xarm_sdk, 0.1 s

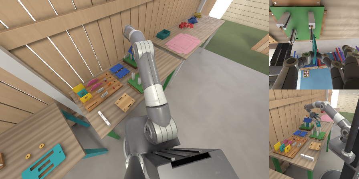R 668 -83 224, -45 -41 -79, 53 -84 13, 0, tips 0 -11 175, 30 99 175, 0 12 177, -30 95 176. Base. Camera 10 144 813, 53 -11 -84, -20 -98 0
arm.set_servo_cartesian([667.6, -82.6, 224.0, 171.0, 36.5, 27.2])
arm.set_gripper_position(0)
arm.move_thumb(0.0, -10.6, 175.1)
arm.move_index(30.3, 99.3, 174.9)
arm.move_middle(0.0, 11.5, 176.7)
arm.move_ring(-30.3, 95.0, 175.9)
base.move(0.0, 0.0, 0.0)

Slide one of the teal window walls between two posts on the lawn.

arm.set_servo_cartesian([667.5, -82.7, 225.4, 172.6, 29.6, 30.0])
arm.set_gripper_position(2)
arm.move_thumb(0.0, 13.1, 162.6)
arm.move_index(30.3, 99.2, 175.0)
arm.move_middle(0.0, -29.8, 149.2)
arm.move_ring(-30.3, 94.8, 176.0)
